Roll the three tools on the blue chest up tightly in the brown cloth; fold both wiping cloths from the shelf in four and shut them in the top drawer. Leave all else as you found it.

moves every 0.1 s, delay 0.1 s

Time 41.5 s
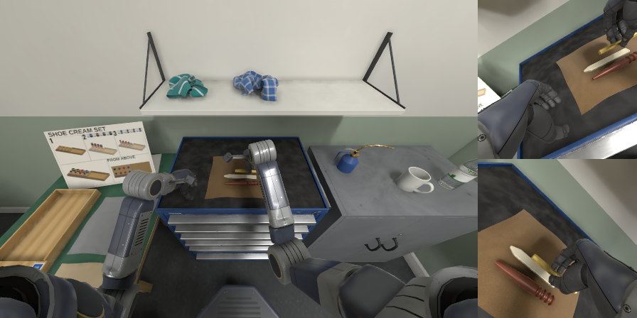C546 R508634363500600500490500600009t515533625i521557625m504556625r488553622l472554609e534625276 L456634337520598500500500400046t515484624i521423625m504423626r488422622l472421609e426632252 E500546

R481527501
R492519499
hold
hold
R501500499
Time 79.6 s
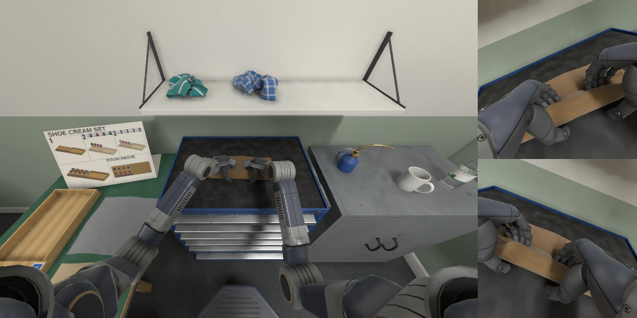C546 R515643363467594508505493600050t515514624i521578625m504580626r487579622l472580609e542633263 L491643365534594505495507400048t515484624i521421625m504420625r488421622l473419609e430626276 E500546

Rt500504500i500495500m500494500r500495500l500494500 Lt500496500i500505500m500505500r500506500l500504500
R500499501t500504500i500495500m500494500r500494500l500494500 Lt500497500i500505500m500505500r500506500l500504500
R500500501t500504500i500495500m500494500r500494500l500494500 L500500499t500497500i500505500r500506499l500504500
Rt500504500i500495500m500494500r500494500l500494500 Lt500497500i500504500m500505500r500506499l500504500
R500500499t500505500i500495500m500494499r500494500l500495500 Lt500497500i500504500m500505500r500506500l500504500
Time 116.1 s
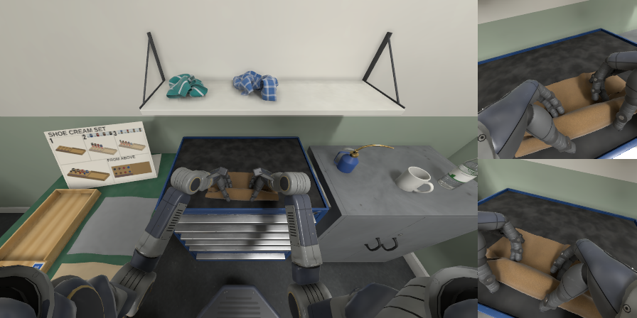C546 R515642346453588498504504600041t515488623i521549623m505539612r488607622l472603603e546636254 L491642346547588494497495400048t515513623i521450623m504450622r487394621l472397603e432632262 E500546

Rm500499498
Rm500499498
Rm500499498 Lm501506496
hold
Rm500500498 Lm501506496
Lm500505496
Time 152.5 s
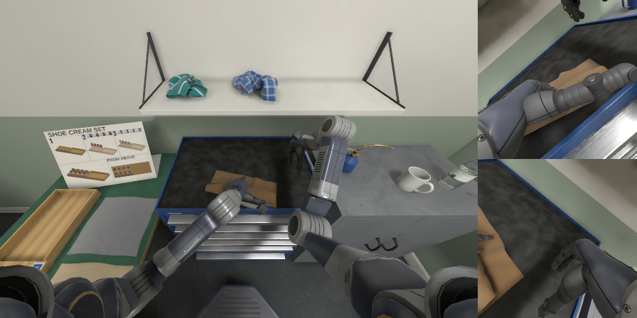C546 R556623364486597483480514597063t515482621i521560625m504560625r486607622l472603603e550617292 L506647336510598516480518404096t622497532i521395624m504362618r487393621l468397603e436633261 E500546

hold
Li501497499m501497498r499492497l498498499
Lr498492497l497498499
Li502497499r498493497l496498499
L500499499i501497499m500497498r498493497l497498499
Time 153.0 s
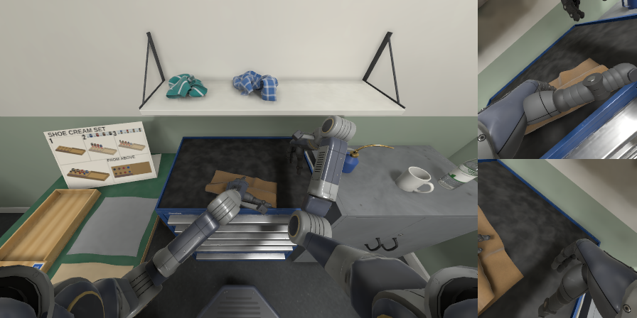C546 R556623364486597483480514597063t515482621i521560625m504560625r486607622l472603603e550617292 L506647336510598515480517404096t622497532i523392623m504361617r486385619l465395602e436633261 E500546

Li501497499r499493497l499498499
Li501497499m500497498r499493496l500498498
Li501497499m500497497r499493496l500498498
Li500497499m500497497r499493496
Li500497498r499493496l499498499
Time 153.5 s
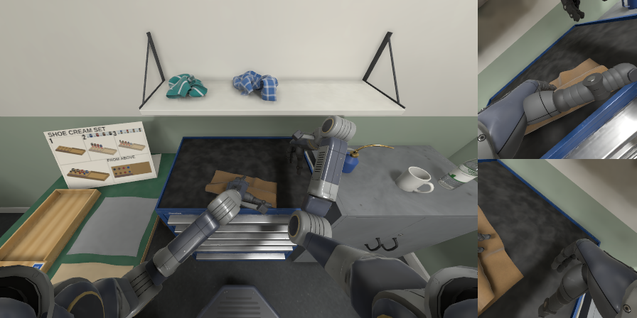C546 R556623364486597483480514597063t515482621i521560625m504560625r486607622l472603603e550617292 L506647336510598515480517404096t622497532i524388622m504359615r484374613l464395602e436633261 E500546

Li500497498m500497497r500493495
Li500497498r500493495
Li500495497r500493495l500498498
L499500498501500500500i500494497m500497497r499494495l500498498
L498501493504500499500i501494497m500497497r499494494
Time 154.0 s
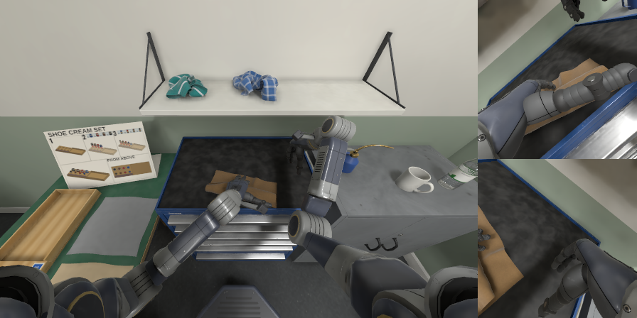C546 R556623364486597483480514597063t515482621i521560625m504560625r486607622l472603603e550617292 L506647336510598516480518404096t622497532i524382618m504360615r483363606l464394601e436633260 E500546

L498502487507500498500i501494497r499494494l499498498
L498502485509500498500m500497497r499495495
L499501486509499498500i500497498
L500502486509499498500i500497498m500497497r500498498l500498499e549494429
L499506485509499498500r500498498e543484434
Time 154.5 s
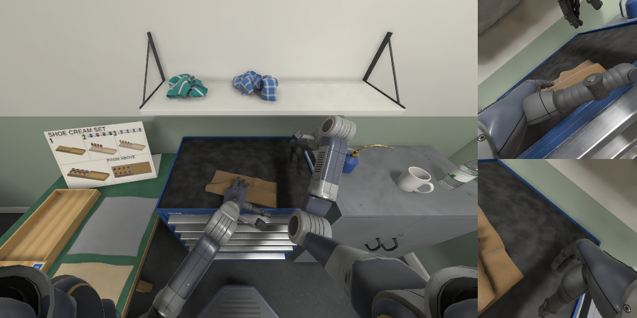C546 R556623364486597483480514597063t515482621i521560625m504560625r486607622l472603603e551617292 L505648330514594531482533407096t622497532i525376615m504360616r482357599l463395601e453636227 E500546

L497512483509499498500m500497497e529480443
L496515483509499498500i500497498l500498498e517479454
L497512487507500499500i500497498m500497497l499498498e509484471
L499507493i500497498m500497497e504493489
Li501497498m500497497l499498498
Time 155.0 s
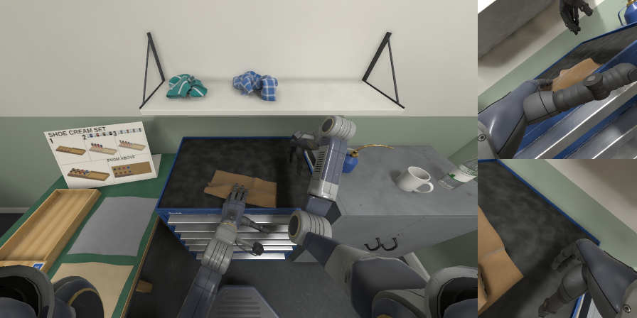C546 R556623364486598483480514597063t515482621i521560625m504560625r486607622l472603603e551617293 L504653324516588544484547413096t622497532i525370611m504358614r482355597l463394601e463626206 E500546

L500502500
Li501497498m500497497
Lm500497497l500498498
Li500497498
Li500498498m500497497
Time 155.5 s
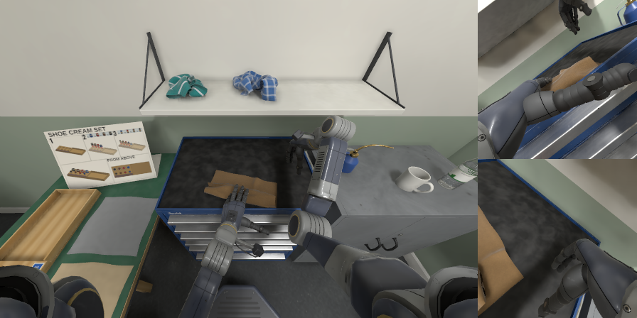C546 R556623364486597483480514597063t515482621i521560625m504560625r486607622l472603603e550617292 L504653323516589544484546413096t622497532i526366607m504356613r482355597l464395602e463626206 E500546

Li500498498l500498499
Li500497498m500497497
hold
Ll499498498
Li500498497m500497497l499498498
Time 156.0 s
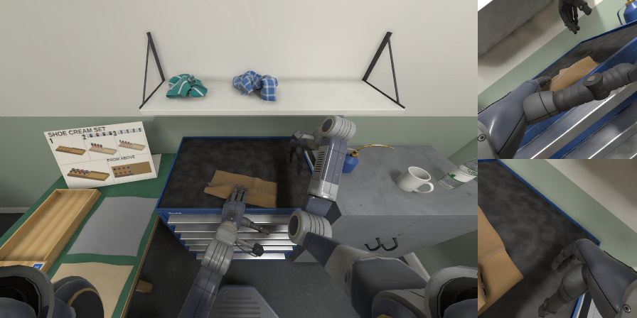C546 R556623364486597483480514597063t515482621i521560625m504560625r486607622l472603603e550617292 L504653323516589543484546412096t622497532i526364605m504355612r482355597l464393601e462627206 E500546

Lt500501501i501494493m500494494l499495497
L500500500i501493492l499495497
L500500502m500495494
Lm500495494l499496496
Lm500495494l499496496
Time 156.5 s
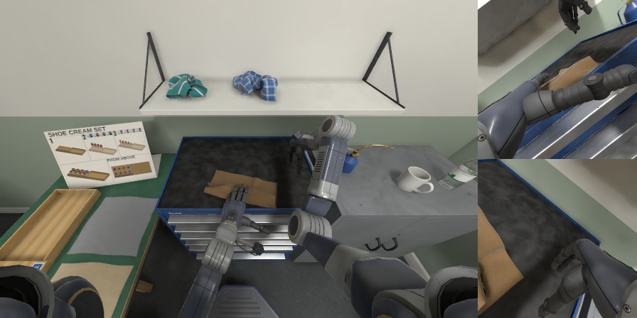C546 R556623364486597483480514597063t515482621i521560625m504560625r486607622l472603603e550617292 L504653324516589543484545412096t622498533i527357597m504350607r482355597l463389598e462627207 E500546

Ll499495495
Lm500495494l498492493
Lm500498497l498492492
Ll501498498
Lm500501501l500496496
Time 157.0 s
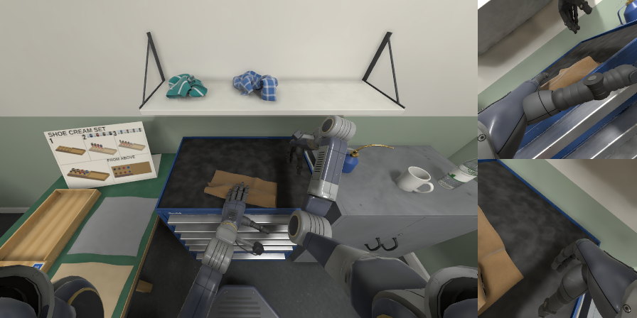C546 R556623364486597483480514597063t515482621i521560625m504560625r486607622l472603603e550617292 L504653324516589543484545412096t622498533i527356597m504345600r482355597l461381590e462627207 E500546

Lm500502502l499496496
Ll499496496
Ll499497495
Ll499498498
Ll499497496
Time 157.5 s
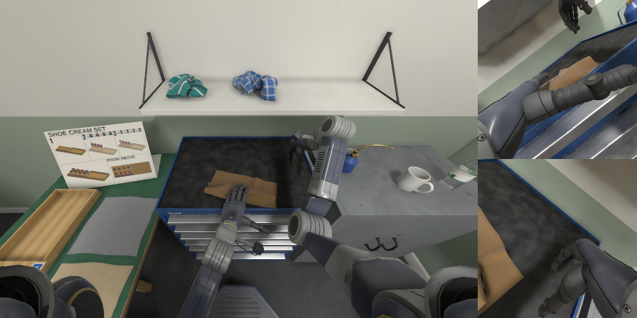C546 R556623364486597483480514597063t515482621i521560625m504560625r486607622l472603603e550617292 L504653324516589543484545412096t622498533i527356597m504347602r482355597l460377586e462627207 E500546

hold
Ll500500499
Ll500501501
Ll500502502
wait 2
Rt500524504i500523500m500518500r501480501l500481506 L492490503497505502500
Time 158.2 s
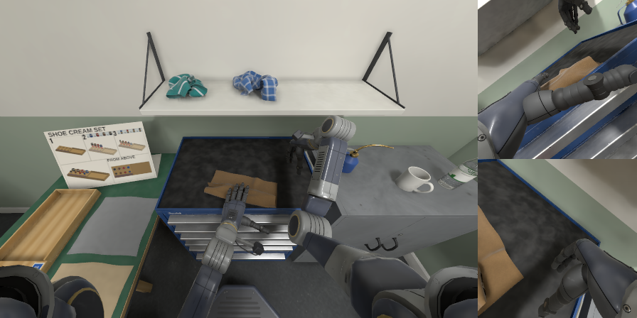C546 R556623364486597483480514597063t515482621i521560625m504560625r486607622l472603603e550617292 L504653324516589543484545412096t622498533i527356597m504347602r482355597l460377585e462627207 E500546

Rt500530504i500521500 L486480508495511504500
Ri500518500 L486477510494514504500
Rm500510500r501492499l500496501 L486479510494514503500
Rr500495498 L487484510494514503500
L488490511494515504500
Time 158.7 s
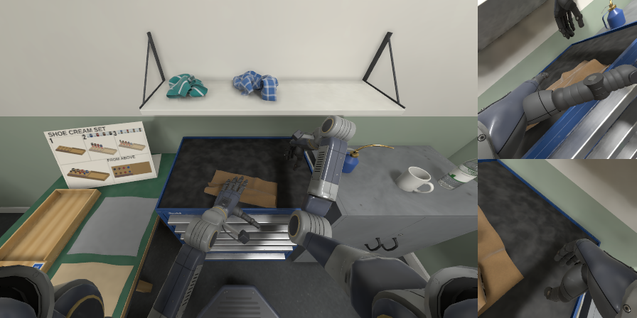C546 R556623364486597483480514597055t515511625i521581626m504580625r487585623l472585609e551617292 L498644329518593531462535414096t622498533i527356597m504347602r482355597l460377585e450635226 E500546

L487494514496515504500
R498499497 L485498516498515503500
R487500490500503499500 L484499519498515502500
R475502481500507497500 L484499521498515503500
R470503478499509497500 L484499523499515503500
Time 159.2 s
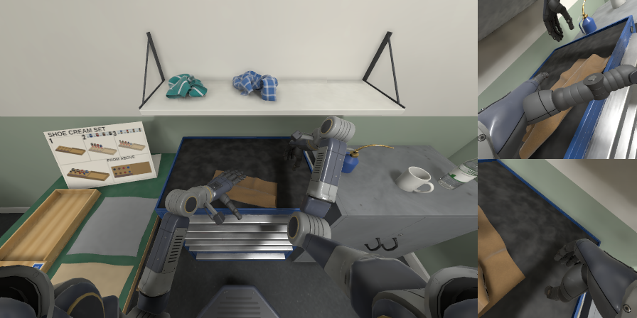C546 R552623361486598483484514598056t515511625i521582626m504582625r487582621l472585609e547620288 L490642338519596519436527428096t622498533i527356597m504347602r482355597l460377585e443637247 E500546

R469503479499509497500 L484499523499515503500
R469504481499509497500 L484499524498514503500
R468504482499509497500 L486499523498514503500
R468505484498509498500 L488499521499515503500
R467506485498508498500 L489499519499515503500
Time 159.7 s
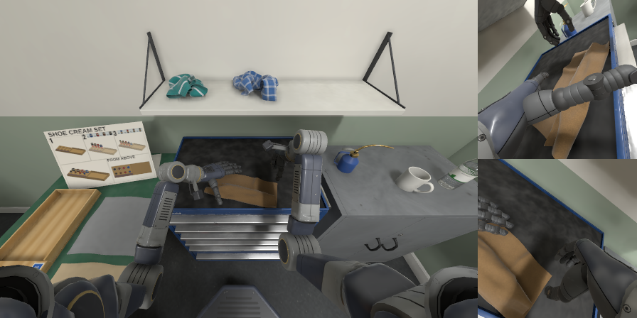C546 R535625351489598484502516599056t515511625i521582626m504582625r487582621l472585609e541626278 L482642351517598511416520449096t622498533i527356597m504347602r482355597l460377585e434630269 E500546

R467506487499508497500 L491499515499515503500
R466506489499508496500 L494500511499515503500
R466508490499507496500 L497502507499514503500
R466509491499507496500 L499505503499514503500
R466509492500507497500 L500516500499515503500
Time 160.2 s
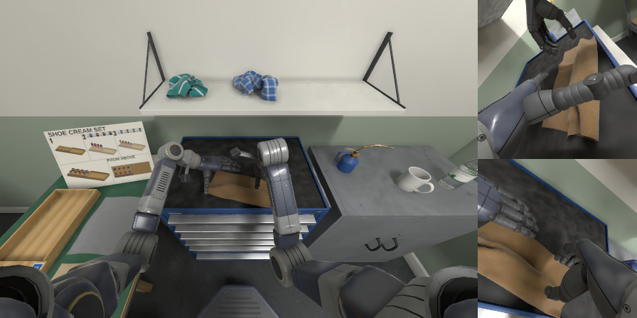C546 R516630345493598484518518597056t515511625i521582626m504582625r487582621l472585609e535627274 L478643357513599504404514475096t622498533i527356597m504347602r482355597l460377585e431622283 E500546

R469508494500506497500 L501524499499514503500
R481505496500504498500 L501516499500508502500
L501504499
L501500499500500500500
hold
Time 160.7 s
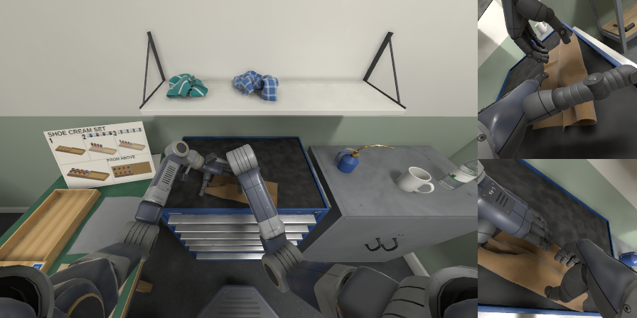C546 R505633343496599484527517595056t515511625i521582626m504582625r487582621l472585609e532626273 L478650357510599501401510491096t622498533i527356597m504347602r482355597l460377585e431620286 E500546

hold
L500499499
hold
R501500500
R502500500
hold
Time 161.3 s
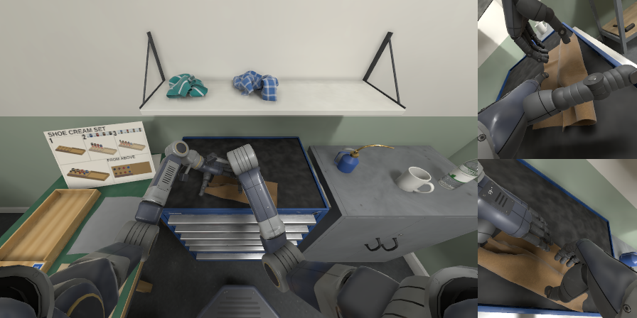C546 R506633343495599484526517595056t515511625i521582626m504582625r487582621l472585609e532626273 L478650358510599501401510491096t622498533i527356597m504347602r482355597l460377585e431620286 E500546

hold
hold
Li500502503r500502502
hold
hold
hold
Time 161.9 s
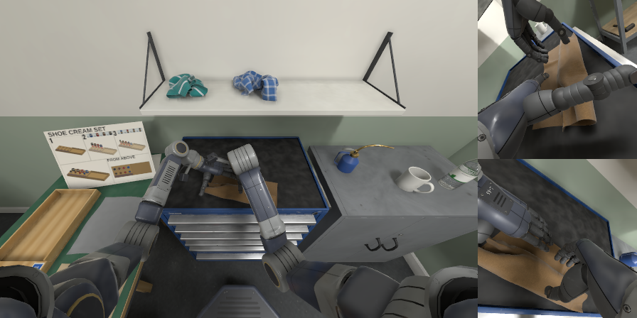C546 R506633343495599484526517595056t515511625i521582626m504582625r487582621l472585609e532626273 L478650358510599501401510491096t622498533i527358599m504347602r482357599l460377585e431620286 E500546

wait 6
L501499499
L502499499
hold
hold
hold
R500504499 L501502499
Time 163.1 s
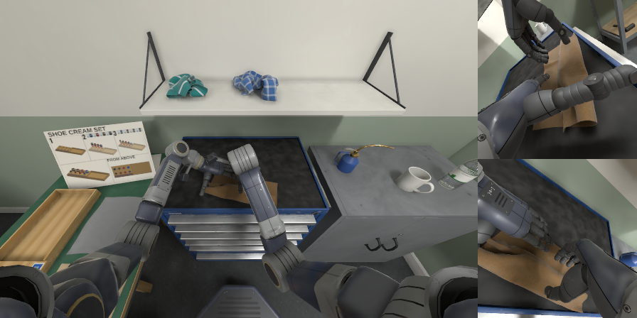C546 R506633343495599484526517595056t515511625i521582626m504582625r487582621l472585609e532626273 L478650358510599501401510491096t622498533i527358599m504347602r482357599l460377585e431620286 E500546

R500509499 L501504498
R501510498 L500506498
R501510498 L500506498
R501510499 L500505498
R501510499 L500504498
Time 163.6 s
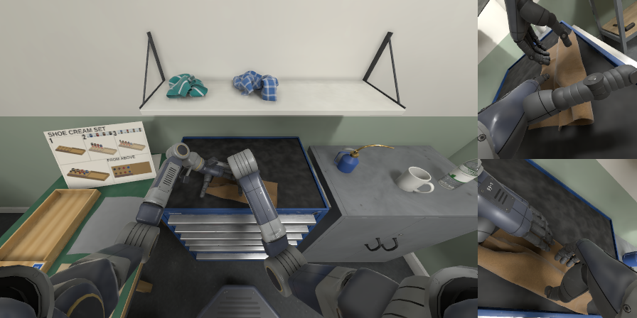C546 R506638343495599484526517595056t515511625i521582626m504582625r487582621l472585609e533628270 L478654357510599501401510491096t622498533i527358599m504346602r482357599l460377585e432621285 E500546

R501510499 L501503498
R501510499
R500506499
hold
hold
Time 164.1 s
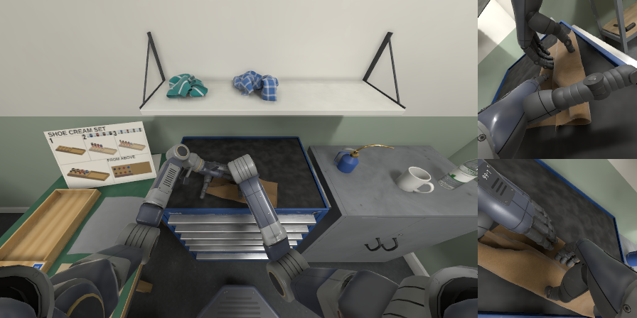C546 R506642343495599484527517595056t515511625i521582626m504582625r487582621l472585609e535629269 L478654357511599501401511491096t622498533i527358599m504346600r482357599l460377585e432621285 E500546

R501499499
R501499499498500500500
R501498500493500502500
R502496501489500503500
R501496501492500502500
hold
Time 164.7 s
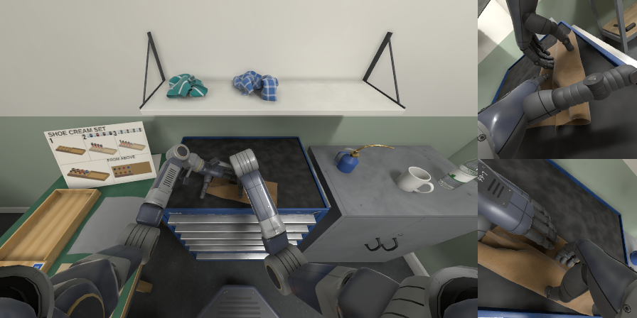C546 R506641343493596473526528592056t515511625i521582626m504582625r487582621l472585609e532626274 L478654357511599501401511491096t622498533i527358599m504345600r482357599l460377585e432621285 E500546

hold
hold
R501500499
hold
R501500500498500501500t500504500i500495500m500495500r500495500l500495500
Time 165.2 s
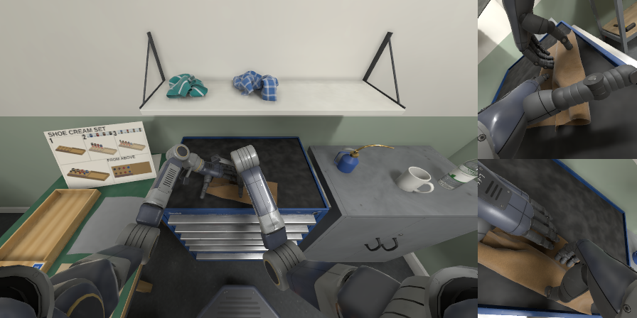C546 R506641343493596472526529592056t515511625i521582626m504582625r487582621l472585609e532626274 L478654357511599501401511491096t622498533i527358599m504345600r482357599l460377585e432621285 E500546

R502499502494500502500
R502498503494500502500t500505500i500495500m500495500r500495500l500495500
R502499502496500501500t500504500i500496500m500496500r500496500l500496500
R501500500t501500500i500499500m500499500r500496500l500496500
R500501499502500500500t501508499i500494499m500497500r500493500l500493500
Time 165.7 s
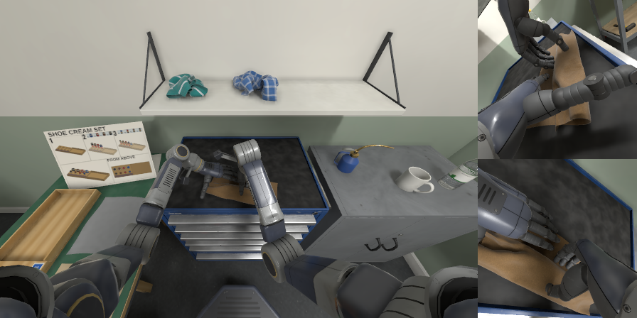C546 R506641344491593464525537590044t515517625i521575626m504576625r487575621l472577609e531624277 L478654357511599501401511491096t622498533i527358599m504345600r482357599l460377585e432621284 E500546

R500501498506500499500t500502500i500499500m500499500r500499500l501500500
R500501496509500498500t500507499i500496499m500498499l500502500
R500502496510500497500t500499500i500502500m500499500l500503500
R500503496511500497500t500499500m499500500
R500502497509500498500m500501500
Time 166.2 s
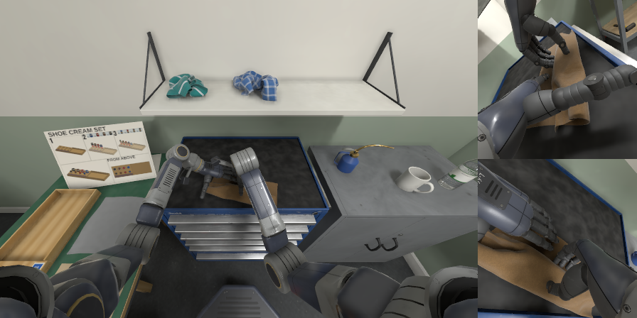C546 R506642344494598480526521594039t515520624i521573625m504574625r487574621l472577609e534628271 L478654357511599501401511491096t622498533i527358599m504345600r482357599l460377585e432621285 E500546

R500500498504500499500
hold
R501500499
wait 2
Rt500504500i500496500m500497500r500496500l500496500
Rt500505500i500490500m500490500r500490500l500490500
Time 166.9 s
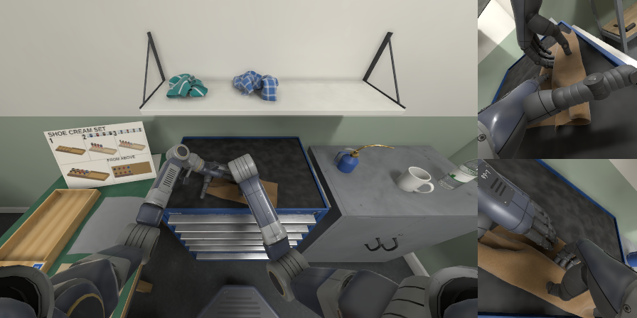C546 R506643343495598483526517595039t515520624i521574625m504574625r487574621l472576609e535629269 L478654357511599501401511491096t622498533i527358599m504345600r482357599l460377585e432621285 E500546

Ri500496500r500496500l500495500
R501500500t500504500i500495500m500496500r500495500l500495500
Rt500504500i500496500m500497500l500497500
hold
Rt500505500
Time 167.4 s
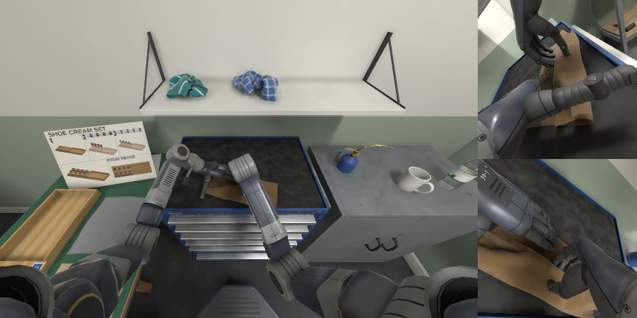C546 R506643344495598483526517595028t515524625i521566626m504566625r487566621l472567609e535629269 L478654357511599501401511491096t622498533i527358599m504345600r482357599l460377585e432621285 E500546

Rt500504499i500497499m500499499r500494500l500495500
Rt500509498i500495498m500498499l500495500
Rt501510498i500494499r500495500l500495500
Rt501510498m500498500
Rt501510498i499495499m500498500
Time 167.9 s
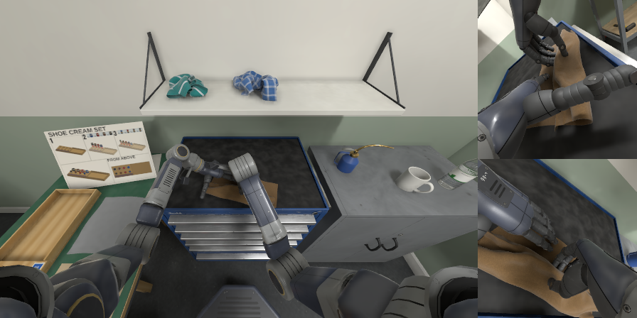C546 R506642344495598483526517595021t515528624i521563625m504564625r487561622l472561609e534629270 L478654357511599501401511491096t622498533i527358599m504345600r482357599l460377585e432621285 E500546

Rt501511497i499494498m500497499r501498500
Rm500497499r501497500l501499500
Rt501509498i500495499m500498500
hold
Rt501507499i500496499
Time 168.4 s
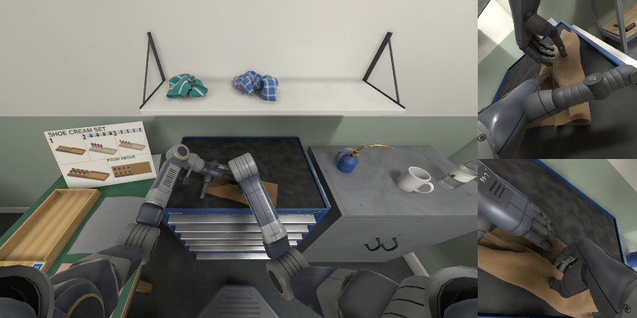C546 R506642344495598483526517595020t515529624i521563625m504563625r488560622l473560609e534629270 L478654357511599501401511491096t622498533i527358599m504345600r482357599l460377585e432621285 E500546

Rt500506499
Rt500505499i500496499l500499500
Rt500501500i500499500m500499500r500498499
Rm500500501
Rm500499500
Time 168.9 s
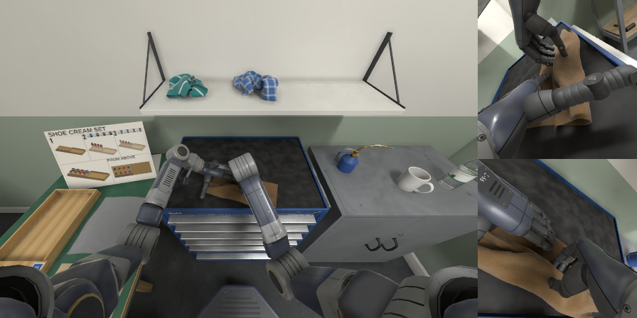C546 R506642344495598483526517595021t515527624i521563626m504563626r488559622l473559609e534629270 L478654357511599501401511491096t622498533i527358599m504345600r482357599l460377585e432621285 E500546

Ri500498500r500498500
hold
hold
hold
Rl500499500
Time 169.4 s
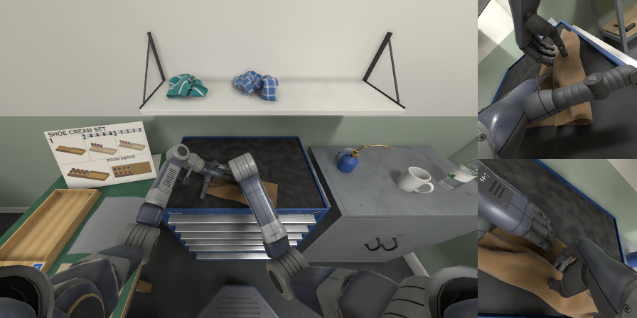C546 R506642344495598483526517595021t515527624i521563626m504563625r488558622l473559609e534629270 L478654357511599501401511491096t622498533i527358599m504345600r482357599l460377585e432621285 E500546

hold
hold
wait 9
R500501497
R500500496
R500500496
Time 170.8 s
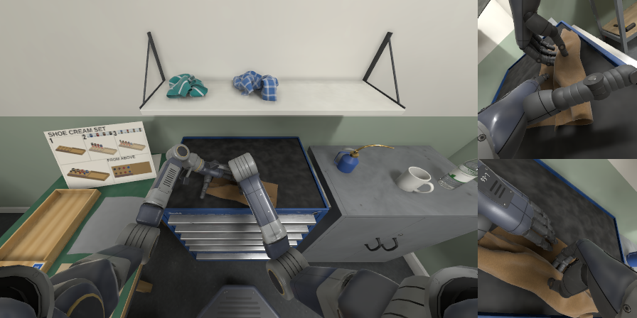C546 R506642343495598483526517595021t515527624i521563626m504562625r488558622l473558609e534629269 L478654357511599501401511491096t622498533i527358599m504345600r482357599l460377585e432621285 E500546

R500500495
R500499495
R500499495
R499500496r500498499
R499500496t500502500
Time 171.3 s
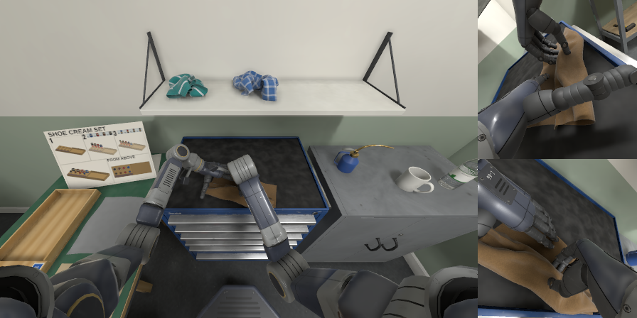C546 R505642341495598483526517595020t515528624i521563626m504562625r488558622l473558609e535629268 L478654357511599501401511491096t622498533i527358599m504345600r482357599l460377585e432621285 E500546

R500500495i500497499
R500500495
hold
R500500497
hold
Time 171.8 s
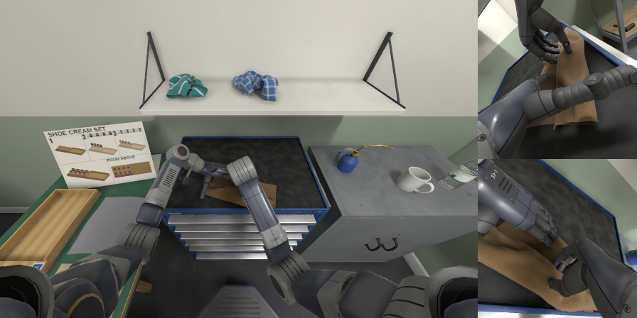C546 R505642340495599484526517595020t515528625i521563626m504563625r487558622l473558609e535630267 L478654357511599501401511491096t622498533i527358599m504345600r482357599l460377585e432621284 E500546

hold
hold
hold
hold
L500501499500500501500
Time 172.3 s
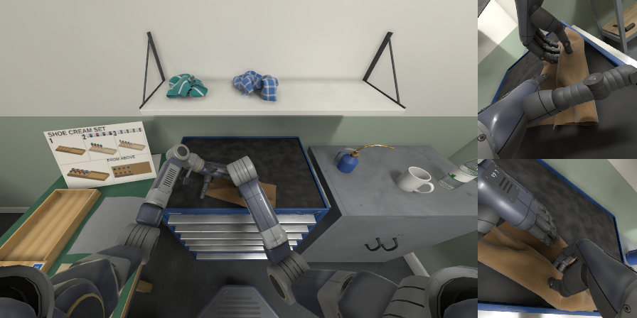C546 R505642340495599483526517595020t515528625i521563626m504563625r487558622l473558609e535630267 L478654357511599501401511491096t622498533i527358599m504345600r482357599l460377585e432621284 E500546

hold
hold
hold
hold
hold
hold
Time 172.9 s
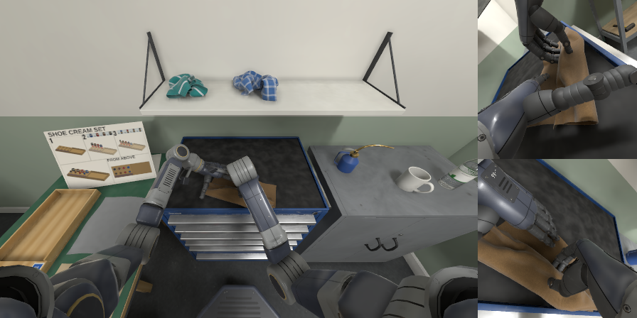C546 R505642340495599483526517595021t515528625i521563626m504563625r487558622l473558609e535630267 L478654357512599501401512491096t622498533i527358599m504345600r482357599l460377585e432621284 E500546

hold
hold
hold
hold
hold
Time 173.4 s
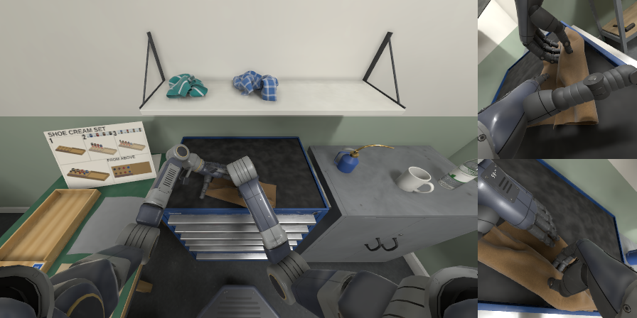C546 R505642340495599483526517595021t515527625i521563626m504563625r487558622l473558609e535630267 L478654357512599501401512491096t622498533i527358599m504345600r482357599l460377585e432621284 E500546

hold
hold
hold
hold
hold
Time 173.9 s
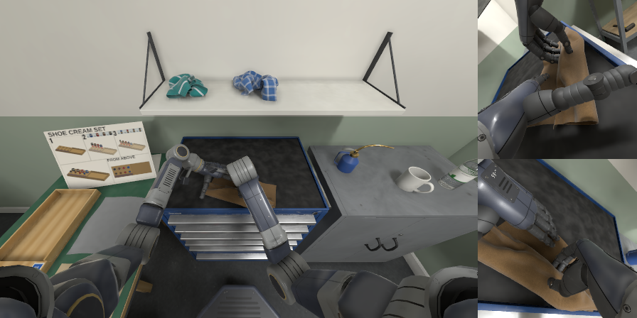C546 R505642340495598483526517595021t515527625i521563626m504563625r487558622l473558609e535630268 L478654357512599501401512491096t622498533i527358599m504345600r482357599l460377585e432621284 E500546

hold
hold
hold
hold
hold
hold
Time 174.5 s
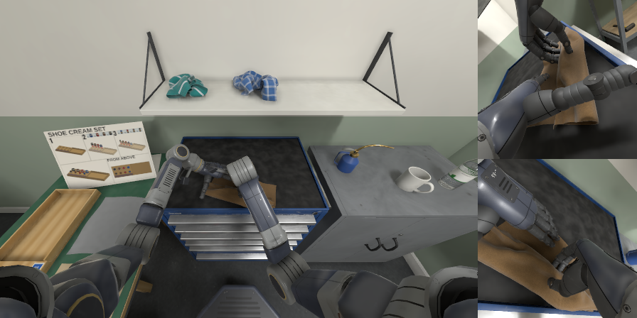C546 R505642340495598483526517595021t515527625i521563626m504563625r487558622l473558609e535630268 L478654357512599501401512491096t622498533i527358599m504345600r482357599l460377585e432621284 E500546

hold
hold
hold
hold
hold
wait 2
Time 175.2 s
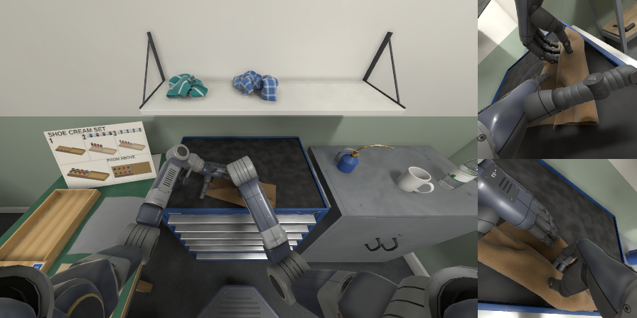C546 R505642340495598483526517595021t515527625i521563626m504563625r487558622l473558609e535630268 L478654357512599501401512491096t622498533i527358599m504345600r482357599l460377585e432621284 E500546

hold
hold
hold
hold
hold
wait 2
